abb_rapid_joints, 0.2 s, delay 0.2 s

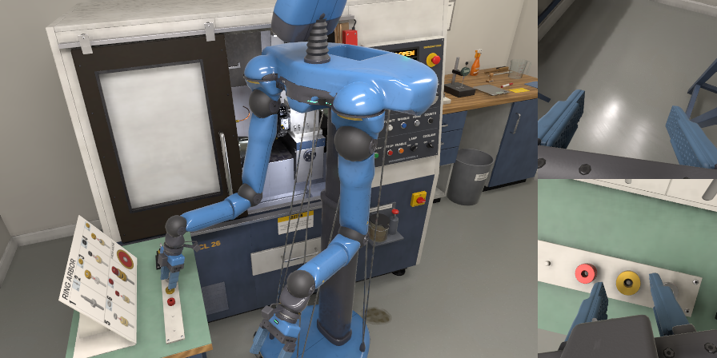R joints -4 10 90 0 -80 0, 568 -185 59, 33 2 -94, 6 -100 0, 50. L joints 16 -12 117 3 -60 158, 495 325 126, 68 15 -72, -1 -98 -21, 94. Torso joints 802. Base. Camera 821 856 1068, -49 -70 -52, -81 59 -5
T_ROB_R: MoveAbsJ [-3.8,9.6,89.8,-0.3,-80.3,0.1], vmax, fine, tool0;
T_ROB_R: g_MoveTo 50.4;
T_ROB_L: MoveAbsJ [16.2,-12.5,116.8,3.3,-60.4,157.9], vmax, fine, tool0;
T_ROB_L: g_MoveTo 94.0;
Set_torso [802.2];
Set_base [0.0,0.0,0.0];

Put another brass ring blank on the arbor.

T_ROB_R: MoveAbsJ [-3.9,10.6,84.6,-0.4,-76.1,0.3], vmax, fine, tool0;
T_ROB_L: MoveAbsJ [16.2,-12.5,116.9,3.3,-60.4,157.9], vmax, fine, tool0;
